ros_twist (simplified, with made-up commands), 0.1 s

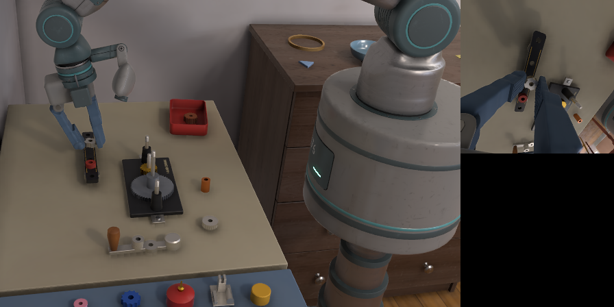R 618 -11 52, -21 -3 -98, -97 -14 22, 22. Base. Camera 523 991 652, -15 -84 -52, -99 11 10

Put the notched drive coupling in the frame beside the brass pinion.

twist: {linear: {x: -0.204, y: 0.081, z: 0.080}, angular: {x: 0.00, y: 0.00, z: 0.00}}
gripper: {position: 0.017}
cmd_vel: {linear: {x: 0.000, y: 0.000}, angular: {z: 0.00}}
